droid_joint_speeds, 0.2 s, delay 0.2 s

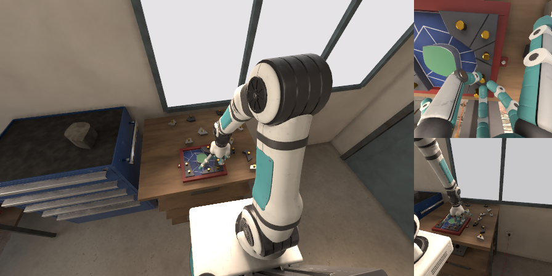R joints -6 19 133 3 27 142, 436 44 62, 1 2 -100, -75 -66 -2, 16, tips 0 -16 146, 112 -36 130, 9 13 146, -9 13 146, -112 -36 130. Torso joints 725. Base. Camera 16 176 804, 61 -10 -79, -16 -99 0

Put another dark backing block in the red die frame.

[0.40, 0.16, -0.32, -0.08, 0.18, -1.32, 0.89, 0.000, 0.000, 0.000, 0.000, 0.000, 0.000, 0.000, 0.000, 0.000, 0.000, 0.000, 0.000, -0.007, -0.004, -0.008, 0.000, 0.000, 0.000, 0.00]
